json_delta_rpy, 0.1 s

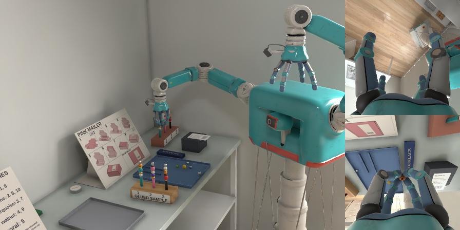R 372 -590 1018, 0 1 -100, -94 34 1, 10, tips 0 -12 122, 12 0 123, 0 12 123, -12 0 123. L 401 290 1399, 1 0 -100, 25 -97 1, 126, tips 0 73 123, 73 0 123, 0 -73 123, -73 0 123. Base. Camera 1399 1105 1713, -52 -80 -31, -83 55 -4

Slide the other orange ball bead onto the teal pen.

{"right": {"position": {"x": -12.0, "y": -24.7, "z": 0.9}, "rotation": {"roll": -0.5, "pitch": -0.1, "yaw": -2.2}, "grip": 0.00}}
